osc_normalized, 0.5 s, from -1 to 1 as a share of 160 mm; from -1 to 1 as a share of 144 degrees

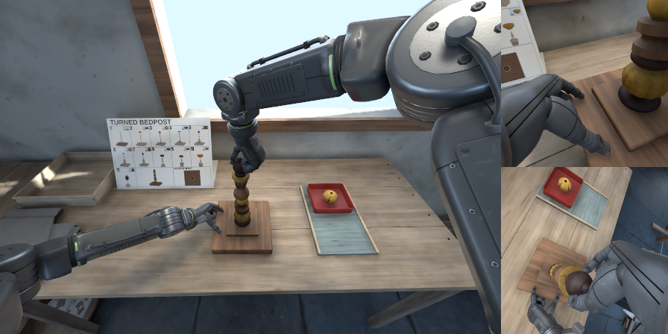R 524 24 1086, 14 47 -87, -24 -84 -49, 22, tips 12 14 105, 13 60 105, 6 38 53, -8 35 47, -18 35 43. L 529 110 824, -1 -58 -82, -100 2 0, 51, tips 15 4 105, 14 -82 106, 5 -36 61, -8 -34 54, -18 -33 49. Base. Head 0 42. Camera 137 2 1433, 74 0 -67, 0 -100 0

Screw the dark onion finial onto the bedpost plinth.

[0.024, 0.001, -0.005, 0.000, 0.001, 0.336, 0.33, -0.016, -0.082, 0.007, -0.008, 0.067, 0.008, 0.000, 0.000, 0.000, 0.000, 0.000, 0.000, 0.000, 0.000, 0.000, 0.000, 0.000, 0.000, 0.000, 0.000, 0.000, -0.25, 0.000, 0.000, 0.000, 0.000, 0.000, 0.000, 0.000, 0.000, 0.000, 0.000, 0.000, 0.000, 0.000, 0.000, 0.000, 0.000, 0.000, 0.000, 0.000, 0.000]
